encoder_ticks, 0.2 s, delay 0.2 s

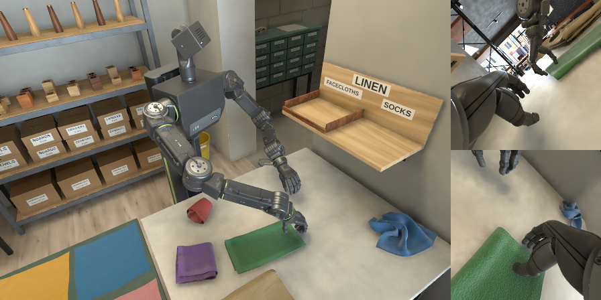R joints 70 18 -93 49 101 -47 -41, 622 -75 28, -6 -11 -99, 44 89 -12, 39, tips 12 13 104, 18 65 106, 3 65 105, -11 66 102, -24 68 92. L joints 18 35 -46 108 3 -35 37, 523 71 58, 42 -22 -88, -78 41 -47, 40, tips 12 -13 105, 18 -65 105, 3 -66 105, -11 -66 102, -23 -68 92. Torso joints 717. Base. Camera 921 -705 907, -57 58 -58, 75 66 -8
2848,2250,995,2609,3200,1519,1583,39,12,13,104,18,65,106,3,65,105,-11,66,102,-24,68,92,2249,2441,1522,3280,2085,1648,2473,40,12,-13,105,18,-65,105,3,-66,105,-11,-66,102,-23,-68,92,717,0,0,2048

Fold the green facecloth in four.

2839,2243,999,2593,3201,1520,1571,40,13,14,104,18,65,106,3,65,105,-11,65,102,-24,68,92,2250,2440,1522,3280,2084,1648,2473,40,12,-13,105,18,-65,105,3,-66,105,-11,-66,102,-23,-67,92,717,0,0,2048
